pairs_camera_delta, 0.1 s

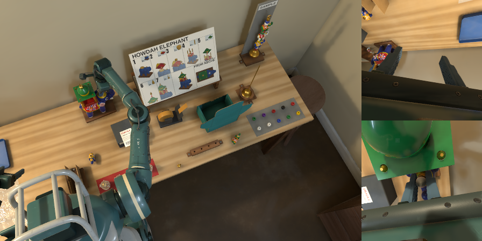R -400 -141 1551, -27 47 84, -42 -84 33, 17. L -712 211 1323, 6 -22 97, -99 -13 3, 76. Base. Camera 2325, 2 -37 -93

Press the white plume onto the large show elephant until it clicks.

R: position x=+0 y=-2 z=-4 rotation rx=-0.3 ry=+0.4 rz=-0.1 grip=-8 | L: position x=+0 y=-1 z=+0 | base forward=+0 left=+0 turn_left=+0.0
